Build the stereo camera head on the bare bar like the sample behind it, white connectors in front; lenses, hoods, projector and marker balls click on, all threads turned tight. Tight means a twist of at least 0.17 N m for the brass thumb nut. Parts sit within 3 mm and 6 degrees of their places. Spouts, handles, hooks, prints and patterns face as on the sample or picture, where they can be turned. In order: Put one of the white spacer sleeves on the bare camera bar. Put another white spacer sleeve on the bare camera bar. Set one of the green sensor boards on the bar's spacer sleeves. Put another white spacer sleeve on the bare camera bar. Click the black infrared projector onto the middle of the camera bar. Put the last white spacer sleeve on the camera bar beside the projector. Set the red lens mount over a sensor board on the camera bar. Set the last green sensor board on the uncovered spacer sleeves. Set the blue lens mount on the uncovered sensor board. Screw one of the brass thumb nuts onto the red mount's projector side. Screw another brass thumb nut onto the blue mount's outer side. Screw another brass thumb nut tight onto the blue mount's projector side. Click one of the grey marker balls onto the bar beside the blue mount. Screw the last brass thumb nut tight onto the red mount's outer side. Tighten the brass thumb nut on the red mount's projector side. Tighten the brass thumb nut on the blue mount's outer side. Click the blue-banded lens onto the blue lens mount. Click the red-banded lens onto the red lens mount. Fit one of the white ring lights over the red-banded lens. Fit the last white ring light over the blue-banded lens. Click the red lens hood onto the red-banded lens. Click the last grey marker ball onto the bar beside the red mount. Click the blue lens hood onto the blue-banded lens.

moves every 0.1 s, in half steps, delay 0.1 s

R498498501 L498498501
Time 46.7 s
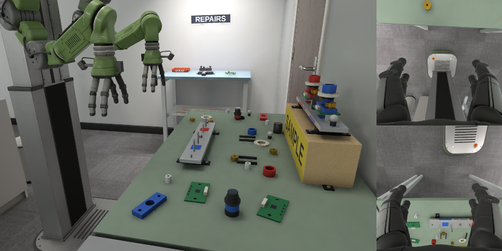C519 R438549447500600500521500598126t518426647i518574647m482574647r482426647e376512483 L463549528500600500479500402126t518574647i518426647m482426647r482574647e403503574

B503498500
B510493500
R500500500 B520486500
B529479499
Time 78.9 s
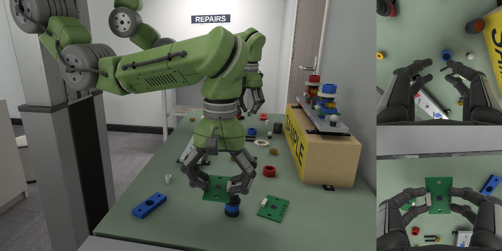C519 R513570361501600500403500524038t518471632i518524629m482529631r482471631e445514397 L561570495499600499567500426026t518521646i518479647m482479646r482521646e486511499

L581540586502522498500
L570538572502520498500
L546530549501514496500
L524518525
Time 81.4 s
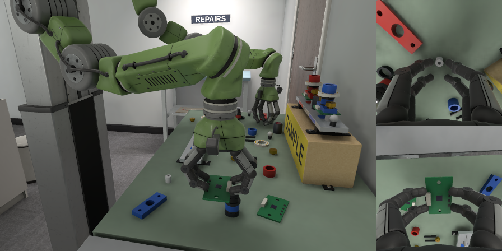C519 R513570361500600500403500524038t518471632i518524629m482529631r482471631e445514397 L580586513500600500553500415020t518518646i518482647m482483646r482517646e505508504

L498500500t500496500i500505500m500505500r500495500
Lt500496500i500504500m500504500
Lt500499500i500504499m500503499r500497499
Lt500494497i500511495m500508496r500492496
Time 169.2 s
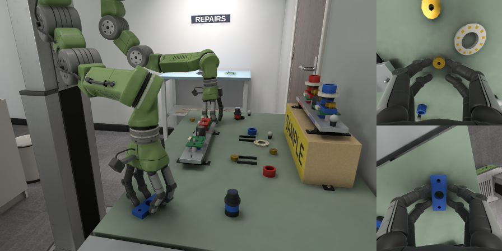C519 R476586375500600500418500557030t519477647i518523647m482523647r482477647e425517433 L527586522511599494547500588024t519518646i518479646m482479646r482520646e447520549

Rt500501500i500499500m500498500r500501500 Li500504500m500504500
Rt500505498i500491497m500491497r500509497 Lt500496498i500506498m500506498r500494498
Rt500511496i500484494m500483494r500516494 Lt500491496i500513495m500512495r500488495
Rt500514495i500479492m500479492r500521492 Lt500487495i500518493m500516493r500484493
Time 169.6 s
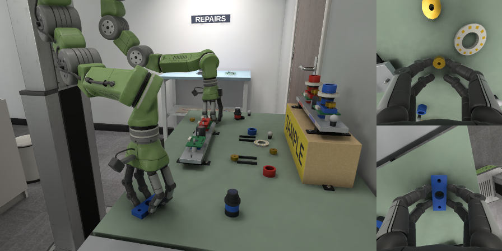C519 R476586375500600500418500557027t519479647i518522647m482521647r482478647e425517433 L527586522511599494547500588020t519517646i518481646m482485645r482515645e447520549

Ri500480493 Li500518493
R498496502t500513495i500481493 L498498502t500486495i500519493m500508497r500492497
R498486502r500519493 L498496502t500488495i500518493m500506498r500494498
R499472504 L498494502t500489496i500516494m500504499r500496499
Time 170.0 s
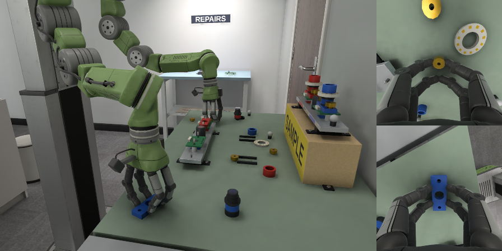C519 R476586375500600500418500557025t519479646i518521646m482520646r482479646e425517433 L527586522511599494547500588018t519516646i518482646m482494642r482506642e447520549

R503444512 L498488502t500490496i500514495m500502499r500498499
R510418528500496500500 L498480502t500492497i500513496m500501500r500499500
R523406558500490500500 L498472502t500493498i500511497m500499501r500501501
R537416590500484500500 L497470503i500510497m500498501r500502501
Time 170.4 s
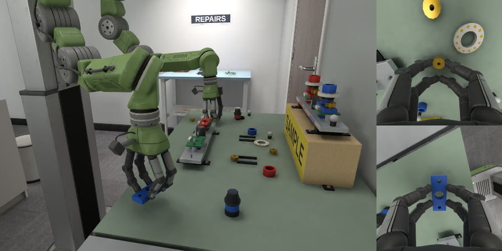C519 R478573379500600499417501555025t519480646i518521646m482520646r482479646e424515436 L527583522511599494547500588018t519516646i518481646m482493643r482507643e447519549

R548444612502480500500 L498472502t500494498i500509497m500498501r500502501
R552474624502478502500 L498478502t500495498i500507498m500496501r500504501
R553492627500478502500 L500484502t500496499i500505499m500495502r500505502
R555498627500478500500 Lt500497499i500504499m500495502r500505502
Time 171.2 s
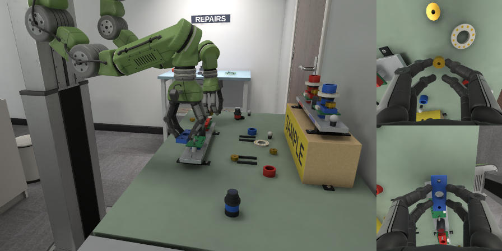C519 R500564428500600499404500528025t519480646i518521646m482520646r482479646e428515453 L527577522511599494547500588020t519517647i518481647m482486645r482513645e447518549

R527510566502490500500 Lt500495498i500507498m500502499r500498499
R512516534502494498500 Lt500494498m500503499r500497499
R503512514 Lm500501500r500499500
Lt500495499
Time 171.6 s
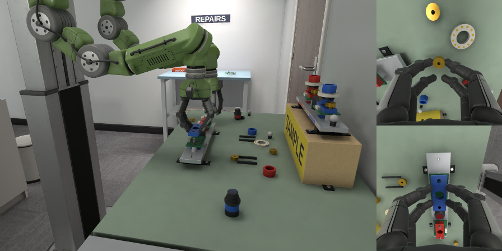C519 R505566440500600499402500522025t519480646i518521646m482520646r482479646e430516455 L527577522511599494547500588019t519516646i518481647m482488645r482512645e447518549

Lt500496499i500506498m500499501r500501501
Lt500497499i500505498m500498500r500502500
Li500504499m500498501r500502501
Lt500497499m500497501r500502501
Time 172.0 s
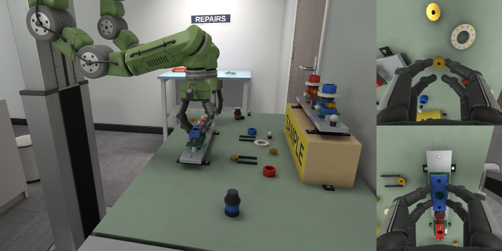C519 R505566440500600499402501521025t519480646i518521646m482520646r482479646e429516455 L527577522511599494547500588020t519517647i518481647m482487645r482512645e447518549

Lt500498499i500503499r500502501
Lr500502500
Li500503499
hold
Lt500496499i500506498m500502499r500497499
Lt500494498i500508497m500504498r500495498
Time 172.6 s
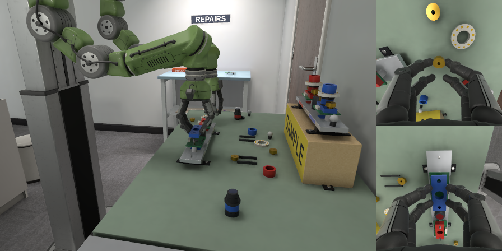C519 R505566440500600499402501521025t519480646i518521646m482520646r482479646e429516455 L527577522511599494547500588020t519517647i518480647m482485646r482515646e447518549

Li500509497m500505498
R498500498 Li500508498m500503499
R498500498500500502500 Li500507498m500501500r500499500
R498504498 Lm500499501r500500501
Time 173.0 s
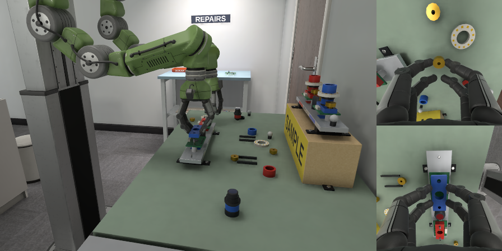C519 R505567440500600499402501521025t519480646i518521646m482520646r482479646e429516455 L527577522511599494547500588019t519517647i518481646m482489644r482511644e447518549

R498508498 Lt500496499i500506499m500498501r500501501
R496510501 Li500505499m500498501r500502501
R498508500 Lt500497499i500504499m500497501r500503501
R498506500
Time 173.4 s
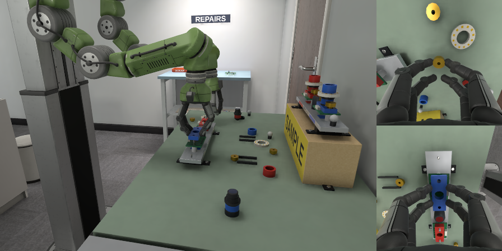C519 R505568440499600500402499521025t519480646i518521646m482520646r482479646e430516455 L527577522511599494547500588020t519517647i518481647m482488645r482512645e447518549

Li500503499r500503501
Lt500498499m500498500
hold
hold
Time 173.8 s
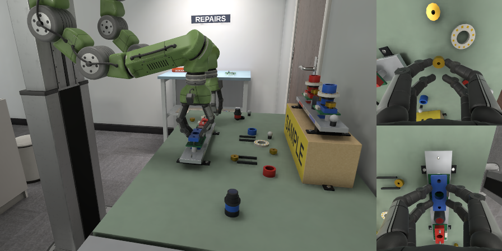C519 R505569440499600500402500521025t519480646i518521646m482520646r482479646e430517455 L527577522511599494547500588020t519517647i518480647m482485646r482515646e447518549

R498506502 Lt500497499i500505498m500501500r500499499
R498514502 Lt500495499i500508498m500504499r500496499
R498514500 Lt500494498i500508497m500505498r500495498
R498512498t500510496i500486495m500485494r500515495
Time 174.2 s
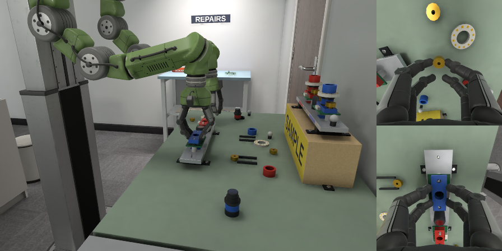C519 R505572440499600500402499521025t519480646i518521646m482520646r482479646e430517455 L527577522511599494547500588019t519517647i518481647m482486645r482513645e447518549

R498508500500502500500t500503499i500495499m500495499r500505499 L499492504t500495499i500507498m500501500r500499500
Rt500499500i500501500m500501500r500499500 L498484509t500496499i500505499m500498501r500502501
Rt500499500i500501500m500501500r500499500 L499470523t500497499i500504499m500497501r500503501
Rt500498500i500502500m500502500r500498500 L499462541m500497501r500503501
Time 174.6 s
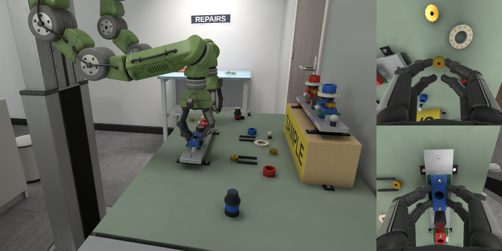C519 R505573440499600500402499522029t519478646i518522646m482522647r482477647e430518455 L527574524511599494547500588020t519516647i518481647m482487645r482512645e446517550

R496498501500498500500t500498500i500502500m500502500r500498500 L502468563t500498499i500504499r500503501
R496494501t500496500i500504500m500504500r500496500 L501482578i500503499m500498501
R498478502t500497500r500497500 L502490590
R498464511500496500500t500499500i500501500m500502500r500499500 L501496594r500501500
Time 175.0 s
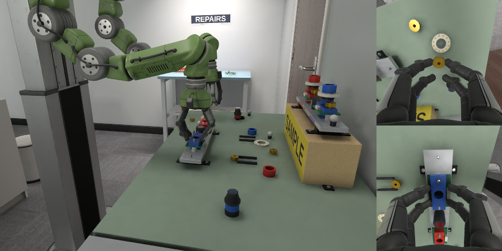C519 R505571440499600500402499521036t519474647i518526646m482526647r482474647e430517455 L528570540511599494547500588020t519517647i518480647m482485646r482515646e445516554

R495466534500484500500e504494501 L501498596m500499500e500490520
R494478563502468500500 L501500596r500501500
R493490596504452499500 L503500598
R492496619504442501500 L503500596t500497499i500504499m500501500r500499500
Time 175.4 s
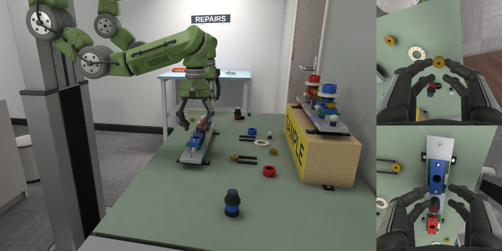C519 R504566453500600501400500500035t519474647i518526646m482526647r482474647e428517458 L529570561511599494547501588020t519517647i518480647m482484646r482516646e445515558

R492498629506438501500 L502498592t500496498i500506498m500502499r500498499
R490500631506436501500 L500498584r500497499
R490500631507434503500i500501500e510486535 L501498567t500496499e509500512
R490498631507434503500e511490520 L499498549t500494499i500508498m500504499r500496499e511494514
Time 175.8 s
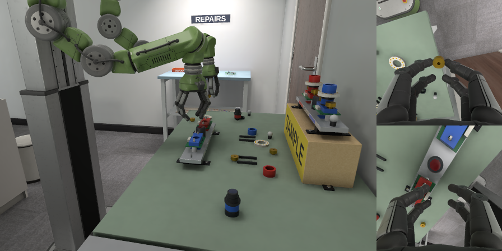C519 R502566481497600503411499454035t519474647i518526646m482526647r482474647e429515465 L529570578511599494547501588020t519516646i518481647m482486645r482513645e448514563

R490498631507434503500 L500496529t500493497i500511496m500506498r500494498
R491500633505434503500 L499498513t500493498i500510497m500504499r500496499
R491504633505434505500 Lt500495498i500507498m500500501r500501500
R492514629505436505500 Lt500496499i500506498m500497501r500503501
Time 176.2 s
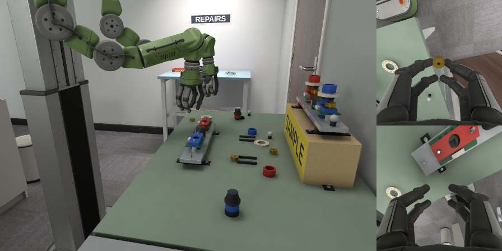C519 R501567506493600503439499421036t519474647i518526646m482526647r482474647e433513473 L530570583511599494547500588019t519516647i518481647m482490644r482509644e449513564

R493538616505442503500 L498496498t500497499i500505499m500496501r500504501
R494560600505452503500 Li500504499r500504501
R494556565504468501500 Lt500497499m500497501r500503501
R497536533504484499500 Lt500498499i500503499
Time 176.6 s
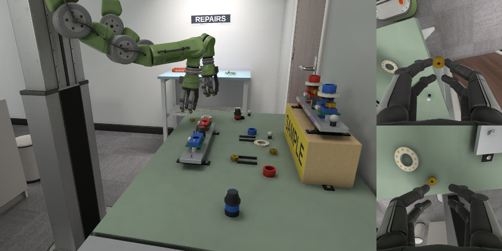C519 R499577531488599501476499403036t519474647i518526646m482526647r482474647e442509487 L530570583511599494547500588020t519516647i518481647m482486645r482514645e449513564

R498518509 Lm500498501r500502501
R498504500502498500500
hold
Lt500497499i500505499m500501500r500499500
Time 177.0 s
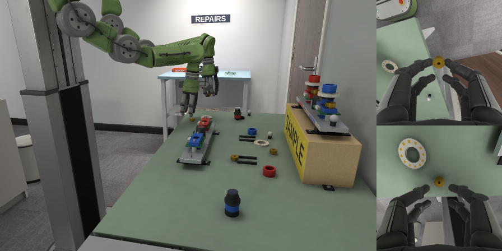C519 R499579532488599502479499402036t519474647i518526646m482526647r482474647e442509488 L530570583511599494547500588020t519517647i518480647m482485646r482515646e449513564

R498500498
hold
hold
L497498497i500504499m500499500r500501500
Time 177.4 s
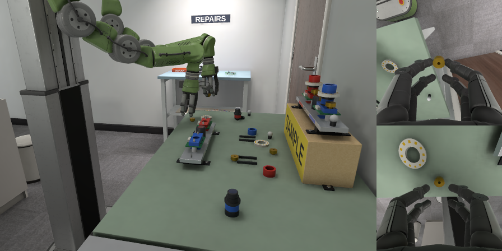C519 R499579532488599502479500402036t519474647i518526646m482526647r482474647e442509488 L530570583511599494547500588020t519517647i518481647m482485646r482514646e449513564

Li500503499
Lt500498499
L498496498m500499500r500501500
hold
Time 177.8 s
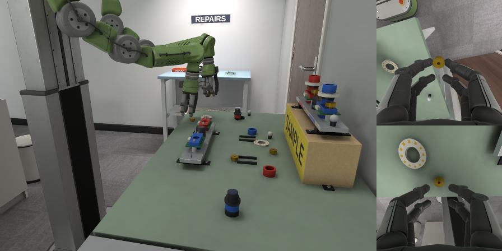C519 R499579532488599502479500402036t519474647i518526646m482526647r482474647e442509488 L530570583511599494547500588020t519517647i518480647m482484646r482515646e449513564

Lt500496499i500506498m500502499r500498499
Lt500494498i500508497m500505498r500495498
Li500509497m500506498r500495498
Lm500504499
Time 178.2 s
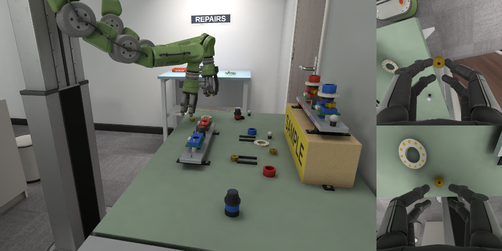C519 R499579532488599502479500402036t519474647i518526646m482526647r482474647e442509488 L530570583511599494547500588019t519516647i518481647m482488645r482512644e449513564

Li500508498m500501500r500499500
Lt500495499i500506498m500499501r500501501
Lt500496499m500497501r500502501
L498498498t500497499i500504499m500497501r500503501
Lm500497501
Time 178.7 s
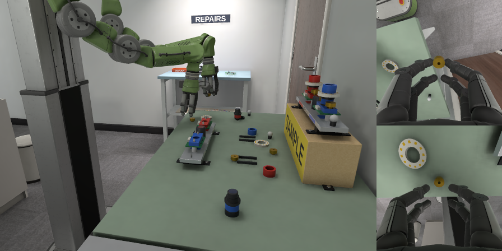C519 R499579532488599502479500402036t519474647i518526646m482526647r482474647e442509488 L530570583511599494547500588019t519517647i518481647m482488645r482512645e449513564

R497498497 Li500503499m500497501r500503501
Lt500498499
hold
Lm500499500
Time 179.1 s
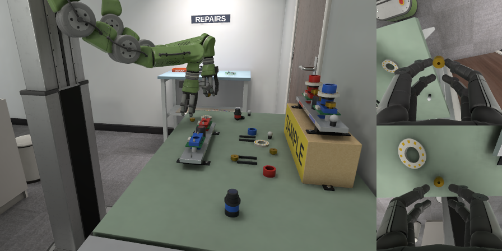C519 R499579532488599502479500402036t519474647i518526646m482526647r482474647e442509488 L530570583511599494547500588020t519517647i518481647m482485646r482515646e449513564

Lt500496499i500505499m500501500r500499500
R498500498 Lt500495499i500507498m500503499r500497499
R498504498 Lm500504499r500496499
R498510498 Lm500502499r500498499
R498520498 Lt500497499i500505498m500499500r500501500
R498528498t500503500i500498500m500497500r500503500 Li500504499
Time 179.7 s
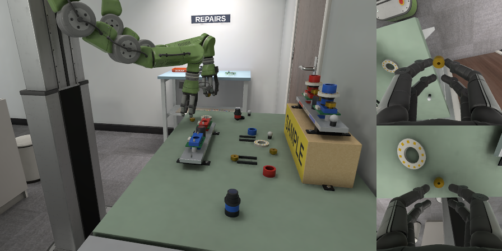C519 R499581532488599502479500402036t519474647i518526646m482526647r482474647e442509488 L530570583511599494547500588019t519516647i518481647m482488645r482512645e449513564

R500524498t500505500i500492500m500495500r500505500 Lt500498499m500497501r500503501
R500514498t500505500i500494500m500495500r500505500 Li500503499
Rt500505500i500495500m500495500r500505500
Rt500505500i500495500m500495500r500505500
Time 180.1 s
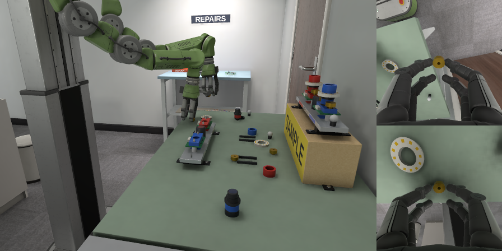C519 R499586532488599502479499402025t519479646i518521646m482521647r482479647e443509488 L530570583511599494547500588020t519517647i518480647m482485646r482514646e449513564

Rt500503499i500495498m500494498r500506498 Lm500499500r500501500
Rt500508497i500488496m500488496r500512496
Rt500512495i500481493m500483493r500517493
Rt500513495i500481493m500485494r500515494 Lt500497499i500505499m500501500r500499500
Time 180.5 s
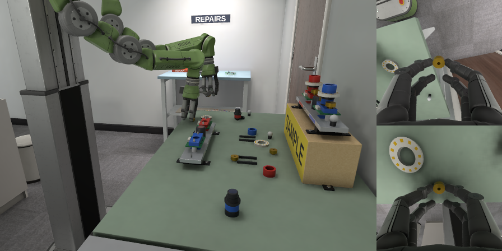C519 R499586532488599502479500402019t519482646i518517646m482512644r482488644e443509488 L530570583511599494547500588020t519517647i518480647m482484646r482515646e449513564

Rt500514495i500481493m500490496r500510496 Lt500496498i500506498m500502499r500498499
Rt500513495i500482493m500493497r500507497 Lm500503499r500497499
Rt500511496i500484494m500496498r500504498 L497496497t500496499m500502500r500498500
R496488499t500510497i500486495m500498499r500502499 L496484491500496500500t500495498i500508497m500503499r500497499
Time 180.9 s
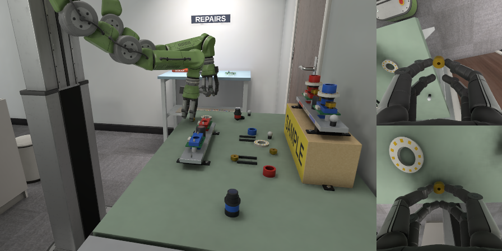C519 R499586532488599502479500402018t519483646i518517646m482506642r482494642e443509488 L530570583511599494547500588020t519516646i518481647m482486645r482514645e449513564

R497474497t500509497i500487496m500499500r500501500 L493472479500490500500t500493498i500510497m500504499r500496499
R497444486t500508497i500489496r500501500 L489468451500478500500t500494498i500508498m500502499r500498499
R497416470502498500500i500490497m500501501r500499501 L484470420500464500500t500495498i500507498
R496408437502494500500t500506498i500491497m500502501r500498501 L482480391500450500500t500496499i500505499m500498501r500502501
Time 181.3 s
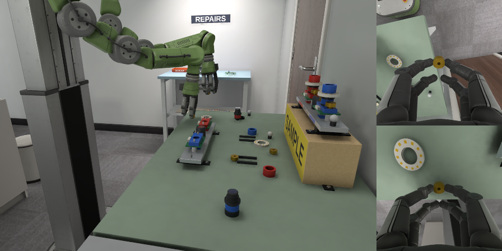C519 R499580531488599502479500402019t519483646i518517646m482507643r482493643e442509487 L529565578511599495539500592019t519516647i518481646m482489645r482510644e447513562

R497416402500492500500t500505498i500492497m500503501r500497501 L478492376500442500500t500497499m500497501r500503501
R498446380498490502500t500504499i500493498m500503501r500497501 L479498371500440500500i500504499m500496501r500504501
R499474367498488502500i500494498m500503501r500497501 L479498371500438498500t500498499i500504499r500503501
R498492363498488502500t500506499i500493498m500501501r500499501 L479500371500438498500i500503499
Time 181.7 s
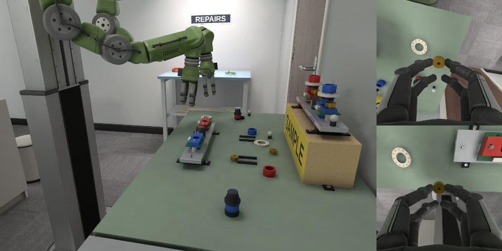C519 R499563509488599503485501401020t519482647i518517646m482510644r482490644e435509475 L524563550513599502494499600020t519516647i518481647m482486645r482513645e441516554

R498498363498488502500t500506498 L479500371498438498500i500504499
R498500363498486502500 L479498371498438500500t500495498i500506498m500502499r500498499
R498500361498486500500t500504498i500494498m500501500r500499500 L479498371498438500500i500508498m500504499r500496499
R498500361498488500500t500503499i500495499m500503501r500497501 L479498371498438500500t500494499m500504499
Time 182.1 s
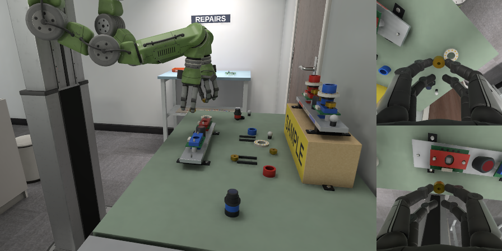C519 R499563481488599502495501400019t519483647i518518647m482511645r482489645e431508465 L520563522511599508451499587020t519516646i518481647m482486645r482514645e445517546

R495500360498488502500t500502499i500496499m500504501r500496501 L479498371498438498500t500494498i500510497m500504499r500496499
R496500362498486502500t500503499m500502500r500498500e502478463 L481498371500440498500i500508497m500502499r500498499e521496465
R497500366498486500500t500504499i500494498e503486479 L480498375500440500500t500496498i500507497m500499500r500501500e539476428
R497500378498488500500t500506498i500492497m500497499r500503499e511488465 L483498389498446502500t500497499i500505498m500497501r500503501
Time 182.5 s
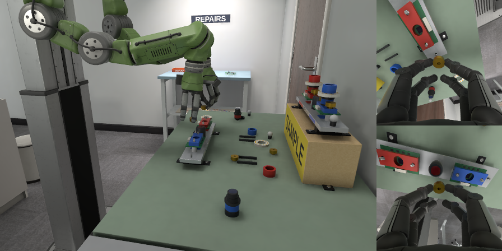C519 R499563455487599502502502400020t519482647i518518647m482514645r482486645e430506459 L517563498509599512421500561019t519516647i518481647m482490644r482510644e450515536

R497504396498492500500t500507497i500489496m500494498r500506498e515486468 L486502409498456500500m500496501r500504501
R497512431498494500500t500507497e512496479 L491510441498470498500i500504499m500497501r500503501e514492470
R498514466 L493514471498484500500e510490481
R498510490t500507498 L496510493498494500500t500496499i500505499m500501500r500499500
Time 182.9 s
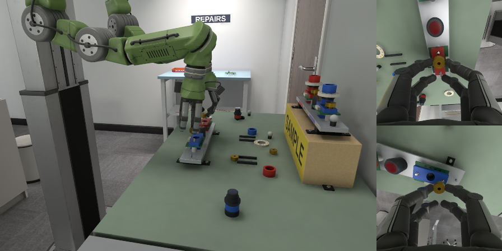C519 R499565432486599501509502400019t519483646i518518647m482509643r482492643e432504452 L514565477504599515405499531020t519517647i518481647m482486645r482513645e456511522

Rt500506498 Lt500495499
R498498502i500490497m500501501r500499501 Lt500496499i500506498
Rt500505498i500492497m500502501r500498501 L499498504498500500500i500505498m500499500r500501500
Rt500505499 Lt500497499i500505499
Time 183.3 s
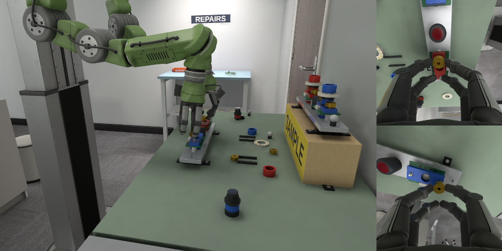C519 R498566431486599500509501400019t519483646i518518647m482508644r482492644e432504452 L513566477503599514405499530019t519516647i518481647m482487645r482512645e457511522

Rt500504499i500493498m500503501r500497501 Lt500498499i500504499m500498501r500502501
R499498504i501494498 L500500502m500498501r500502501
Ri501495499m500503501r500497501 L501500504i500503499
R499498504t500504499 L499498504
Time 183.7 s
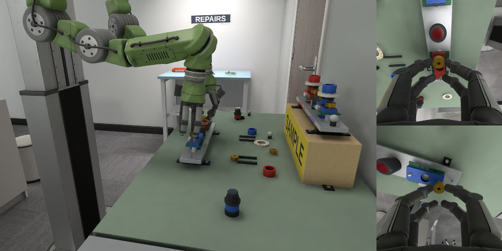C519 R499566432486599500509501400020t519482647i518517647m482511645r482489645e432504452 L514566477503599514405499530020t519517647i518480647m482485646r482514646e457511523

Ri501495499 Lm500499500r500501500
hold
Ri501495498 Lt500498499
Rt499503499i501495498m500502500r500498500
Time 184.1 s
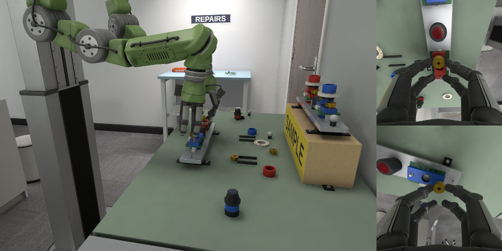C519 R499566432486599500509501400020t519482647i518518647m482513645r482488645e432505452 L514566477503599514405499530020t519517647i518480647m482484646r482515646e457511523

Ri501496498 Li500505499m500501500r500499500
Lt500496499i500507498m500503499r500497499
Rt500505499i501493498m500498500r500502500 Lt500495498i500508497m500505498r500495498
Rt500507497i501489496m500494498r500506498 Li500507498
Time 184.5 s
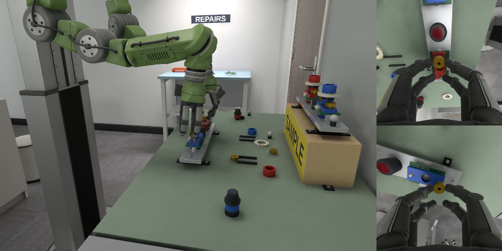C519 R499566432486599500509501400020t518482647i518518647m482514645r482486645e432505452 L514566477503599514405499530020t519517647i518481647m482486646r482514646e457511523

Rt500508497i501487496m500493498r500507498 Lt500495499i500506498m500501500r500499500
Rt500506498i501489497m500496499r500504499 Lt500496499
R498500502498498500500t500504499i500492498m500501501r500499501 L498498502502500500500m500499501
R499500504497498503500i500493498m500504501r500496501 L497500503i500504499m500498501r500502501
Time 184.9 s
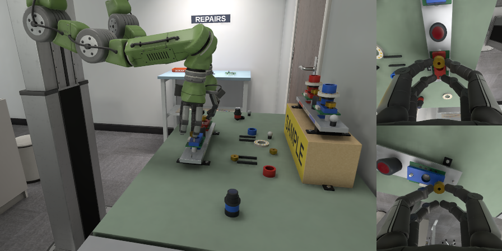C519 R499566432486599500510501400019t518483647i518518647m482508644r482492644e432505452 L514566477503599514405499530019t519517647i518481647m482488645r482512645e457511523

R499504504497500503500t500503499i500495499m500504502r500495502 L497500503504500499500t500497499
R499506504i500496499m500504501 L497502505504500499500i500503499m500498500r500502500
R497508503t500502499m500503501r500497501 L498502502m500498500r500502500
R498508502 L497506503t500498499i500503499
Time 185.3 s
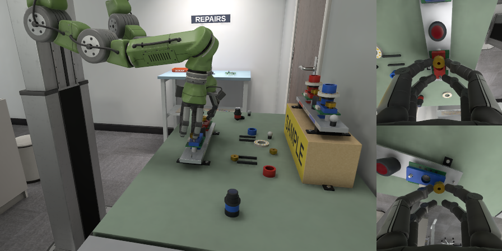C519 R499567432485599498510500400020t518482647i518518647m482513645r482487646e433505452 L513567477504599516405498530020t519517647i518481647m482486646r482514646e457510522

R498506502i500497498m500502500r500498500 L498508502
R498502502i500496498 L498508502
Rt501503499i500494498m500499499r500501499 L498504502t500496499i500506499m500502500r500498500
Rt501506498i500489497m500494498r500506498 L498502502t500494498i500508498m500504499r500496499
